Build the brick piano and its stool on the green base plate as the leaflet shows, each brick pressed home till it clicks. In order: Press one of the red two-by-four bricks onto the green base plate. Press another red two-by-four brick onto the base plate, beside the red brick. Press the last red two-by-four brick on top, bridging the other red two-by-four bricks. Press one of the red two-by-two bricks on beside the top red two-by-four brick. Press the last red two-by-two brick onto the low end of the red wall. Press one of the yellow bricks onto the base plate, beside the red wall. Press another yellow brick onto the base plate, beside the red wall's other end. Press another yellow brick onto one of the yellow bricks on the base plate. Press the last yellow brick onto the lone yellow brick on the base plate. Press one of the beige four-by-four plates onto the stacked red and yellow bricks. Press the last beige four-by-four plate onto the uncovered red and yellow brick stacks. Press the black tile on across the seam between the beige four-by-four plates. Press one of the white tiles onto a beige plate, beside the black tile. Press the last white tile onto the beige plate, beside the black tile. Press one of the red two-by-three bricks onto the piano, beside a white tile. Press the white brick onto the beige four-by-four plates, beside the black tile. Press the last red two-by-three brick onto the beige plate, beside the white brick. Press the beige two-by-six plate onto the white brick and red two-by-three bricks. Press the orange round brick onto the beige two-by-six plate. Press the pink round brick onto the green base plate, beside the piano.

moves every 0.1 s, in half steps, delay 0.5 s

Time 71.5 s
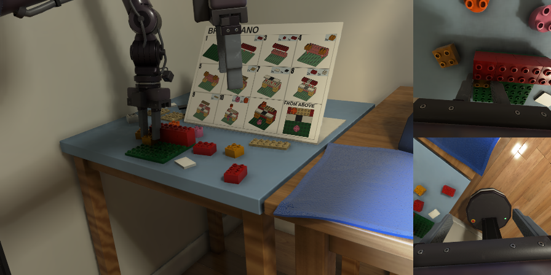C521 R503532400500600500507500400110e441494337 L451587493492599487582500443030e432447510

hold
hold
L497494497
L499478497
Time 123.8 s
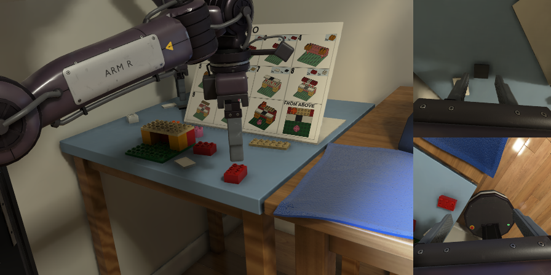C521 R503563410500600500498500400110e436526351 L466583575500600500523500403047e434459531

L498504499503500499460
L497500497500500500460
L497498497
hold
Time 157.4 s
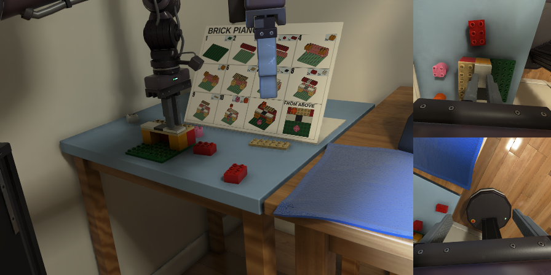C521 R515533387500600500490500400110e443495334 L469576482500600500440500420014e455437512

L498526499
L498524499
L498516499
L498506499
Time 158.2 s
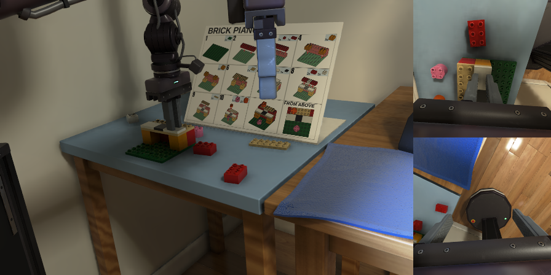C521 R515533387500600500490500400110e443495334 L469577481500600500440500420014e456439511

hold
hold
L505488491500504500500
L513478479500510500533
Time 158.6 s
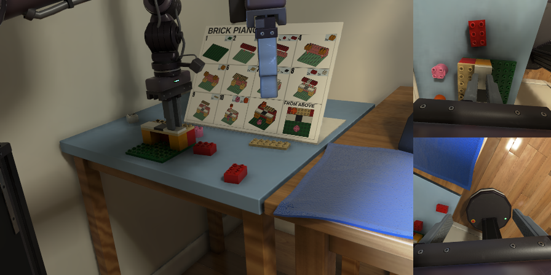C521 R515533387500600500490500400110e443495334 L469577482500600500440500420014e456438511

L528486461500522500500
L540502442500534500500
L545512433500546500500
L547514435500556500500
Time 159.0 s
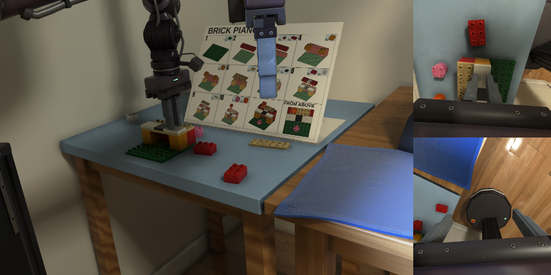C521 R515533387500600500490500400110e443495334 L469576481500600500440500420014e456438512

L546514437500566500500
L544514437501574498500
L545514435501576498500e547540467
L545514435502574501500
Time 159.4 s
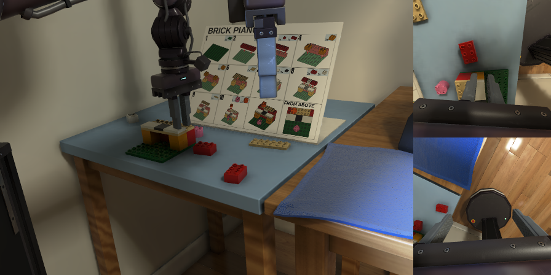C521 R515533387500600500490500400110e443495334 L476574472500600500425500434025e457440511

L547512435502568501500
L544514437500560500500
L543512441500548500500
L538512443500538500500e547524454
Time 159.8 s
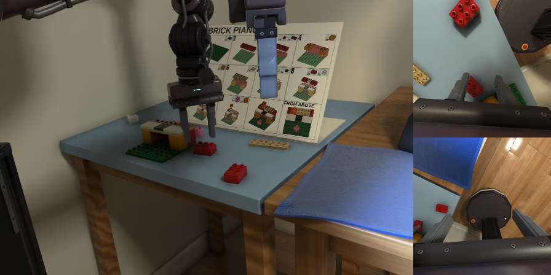C521 R515533387500600500490500400110e443495334 L486578458500600500402500480047e464450505

L530508455500526500500e547510459
L520504471500514500500e538502468
L509502486500506500500e520500484
hold
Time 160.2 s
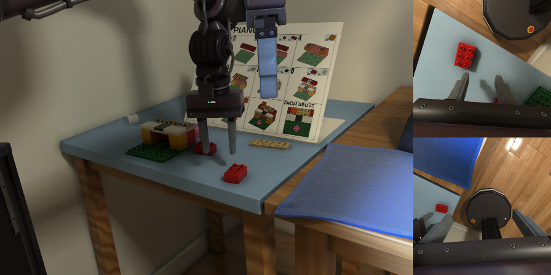C521 R515533387500600500490500400110e443495334 L497581444500600500404500528047e475458497

hold
L496498499
hold
hold
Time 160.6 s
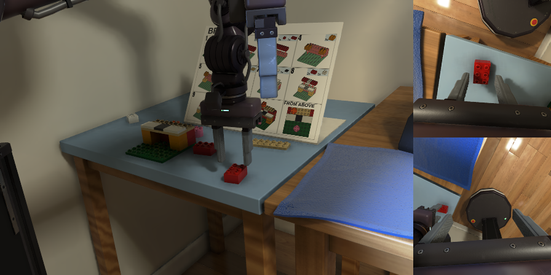C521 R515533387500600500490500400110e443495334 L503583436500600500410500544047e484461488

hold
L497500497
hold
hold
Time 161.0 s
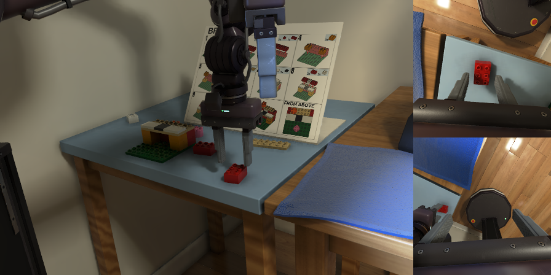C521 R515533387500600500490500400110e443495334 L503583436500600500410500545047e485461488

L498498499
hold
L498506499
L498520499e513502485
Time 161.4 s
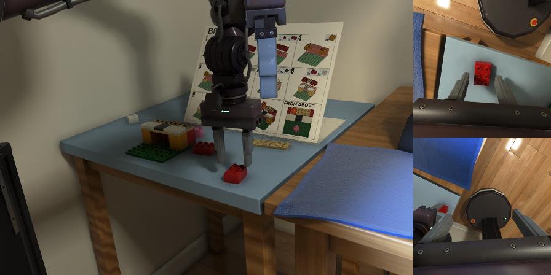C521 R515533387500600500490500400110e443495334 L503583436500600500410500545047e485461488

L498526499e520504479
L501524498e517504480
L498518499500500500460e509504486
L498508499500500500460
L498500499500500500460
hold
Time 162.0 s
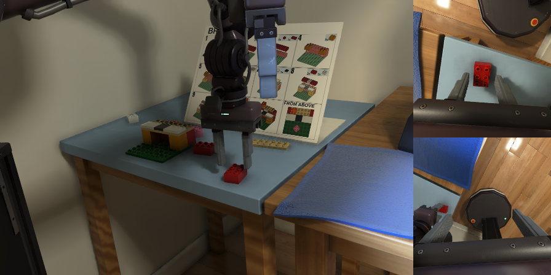C521 R515533387500600500490500400110e443495334 L503586436500600500410500544047e486461486

L498498499501500498469
hold
L496486499500498500500
L498462499500494500500e510474514
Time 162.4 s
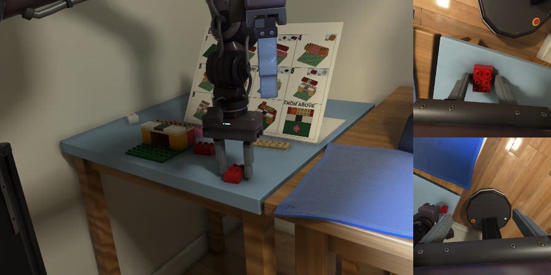C521 R515533387500600500490500400110e443495334 L503590436500600500410500544038e488462483

L489438515500484500500e503454535
L470422541500470500500
L450432568500456500500
L434462590500446500500
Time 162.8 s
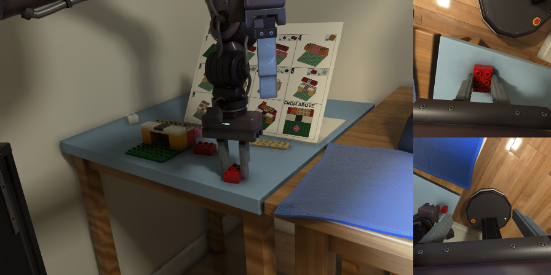C521 R515533387500600500490500400110e443495334 L503590436500600500410500544030e488462483

L424486601500434500500
L425496606500424500500
L427498604500422500500
L427498604500422500500
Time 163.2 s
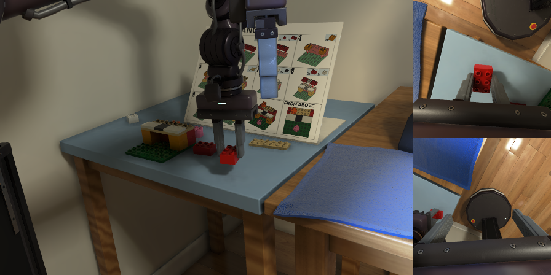C521 R515533387500600500490500400110e443495334 L499576442501600500404501529030e483450496

L425498604500428500500
L425498604500438500500
L430498597500450500500
L438498585500462500500
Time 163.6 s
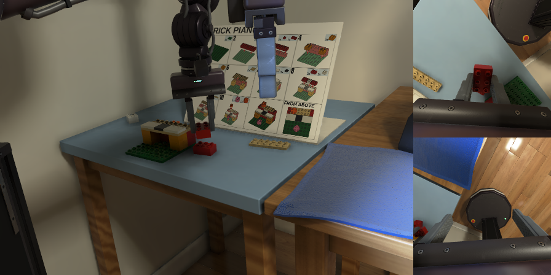C521 R515533387500600500490500400110e443495334 L485573462500600500401500484030e470443506

L453498566501474498500
L467498544503486499500
L482498523502492501500
hold
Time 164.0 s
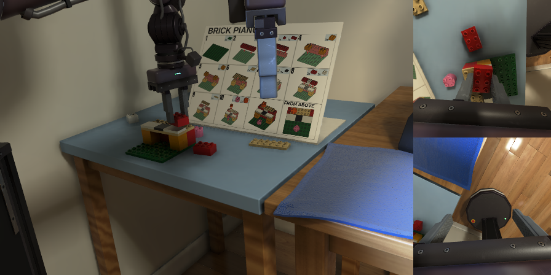C521 R515533387500600500490500400110e443495334 L469573485500600500424500435030e457433512

hold
L499500497
hold
L495502496
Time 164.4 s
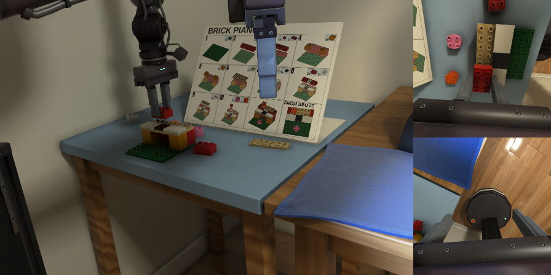C521 R515533387500600500490500400110e443495334 L458572500500600500440501420030e453428513

L494506494
L494510494
L493510496
L495510496
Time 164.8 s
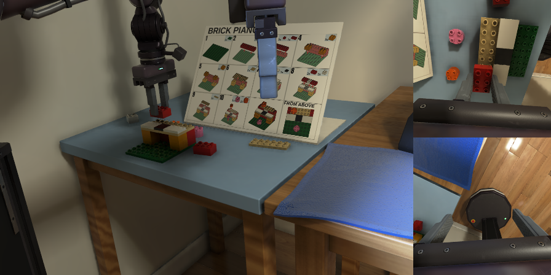C521 R515533387500600500490500400110e443495334 L458572501500600500440500420030e453428513

L497508497
L496510499
L498516499
L499522497
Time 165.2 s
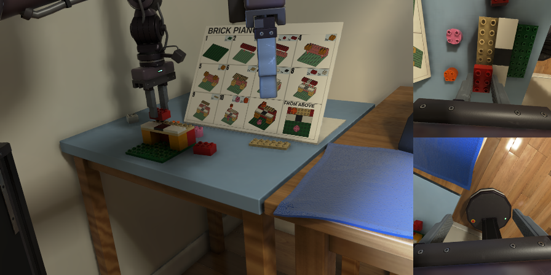C521 R515533387500600500490500400110e443495334 L458574500500600500440500420030e454430513

L499526497
L499526497
hold
L499522497
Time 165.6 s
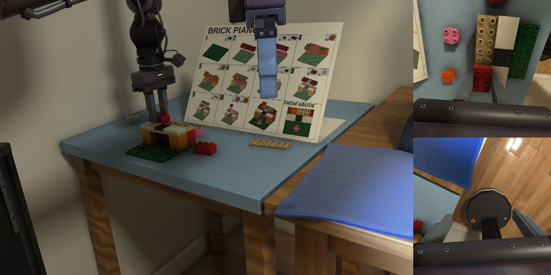C521 R515533387500600500490500400110e443495334 L457576500500600500440500420030e454432513

L499512497
L499508497
L499506497
hold
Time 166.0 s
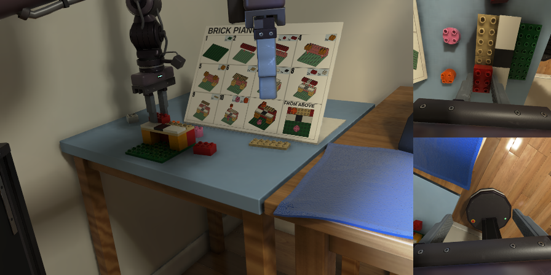C521 R515533386500600500490500400110e443495334 L457577500500600501440501420030e455433512

hold
hold
L499502497
L499498497500500500513
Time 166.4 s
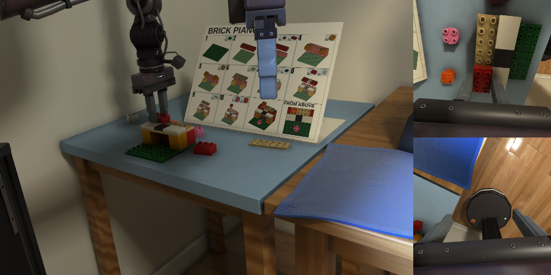C521 R515533387500600500490500400110e443495334 L457577500500600501440501420030e455433513

hold
hold
hold
hold
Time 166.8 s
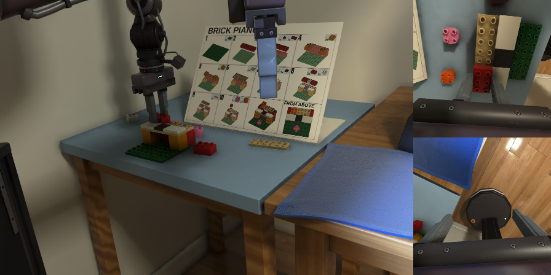C521 R515533387500600500490500400110e443495334 L457577500500600501440501420030e455433513

hold
L498498499500500500504
hold
L498496499
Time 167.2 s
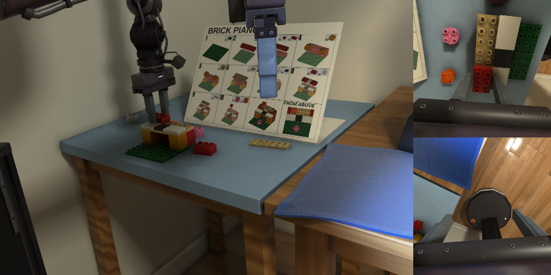C521 R515533387500600500490500400110e443495334 L457577500500600501440501420043e455433513

L499478497
L495460503
L481456525500504500500
L464464551500512500500
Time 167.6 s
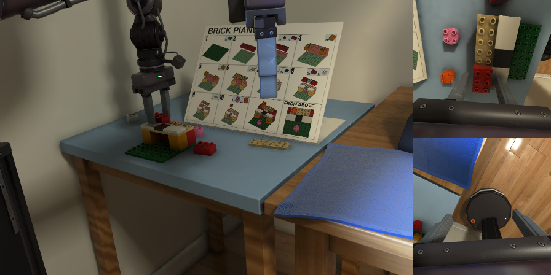C521 R515533387500600500490500400110e443495334 L457577500500600501440501420047e455432513

L451492577500520500500
L444522591498528499500
L439536596498534499500
L441536596500538500500
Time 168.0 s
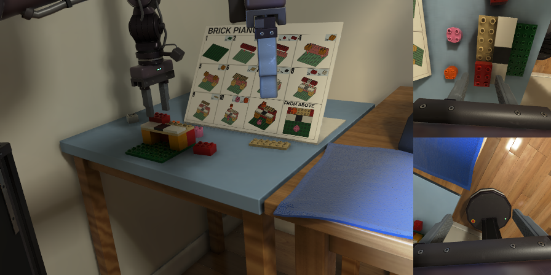C521 R515533387500600500490500400110e443495334 L457571501500600501440501420047e453428513

L441534594500536500500
L443532590501532498500
L448528580503524499500
L457524566502516501500
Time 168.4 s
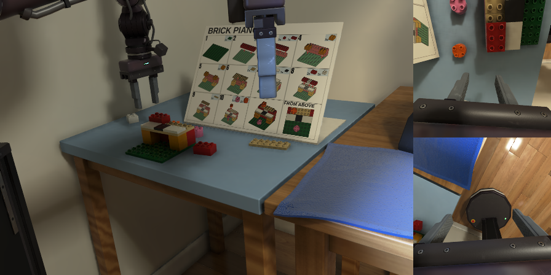C521 R515533387500600500490500400110e443495334 L446572519500600500427500432047e451425514

L472516547500510500500
L482510530
L491504514503502499500
hold
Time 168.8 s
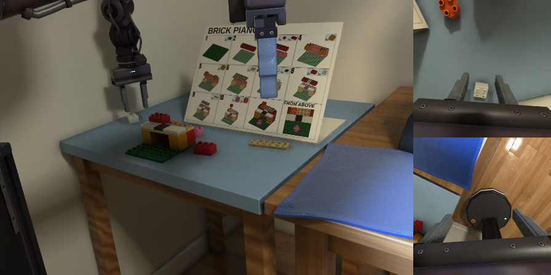C521 R515533387500600500490500400110e443495334 L433580539500600500412500452047e452440511

hold
hold
L498498499
L498506499
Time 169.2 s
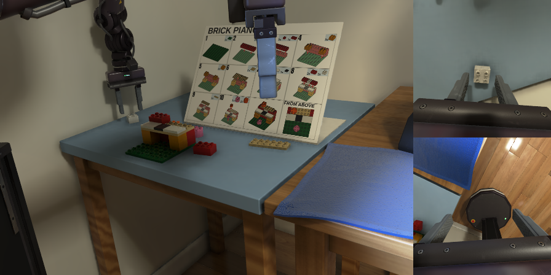C521 R515533387500600500490500400110e443495334 L428583548500600499409500458047e448452507

L498518499
L499524497
L499524497
L499516497500500500460
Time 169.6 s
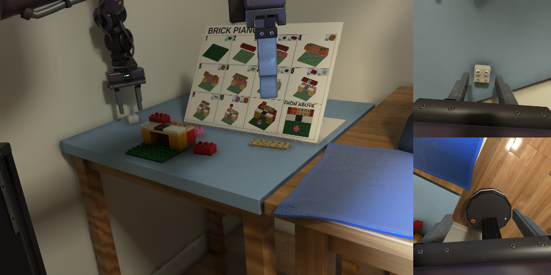C521 R515533387500600500490500400110e443495334 L428583548500600500409500459047e447453507

L499506497500500500460
L499498497500500500460
hold
L499498497500500500465
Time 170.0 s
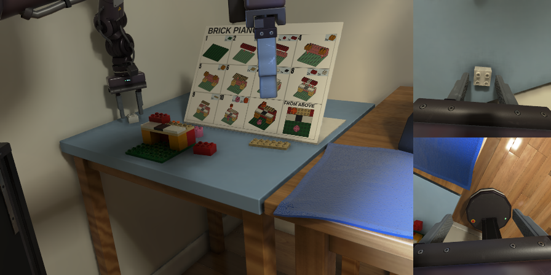C521 R515533387500600500490500400110e443495334 L428588549500600500409500459047e445457505

hold
L499486497
L501468496500498500500
L508446490502494501500
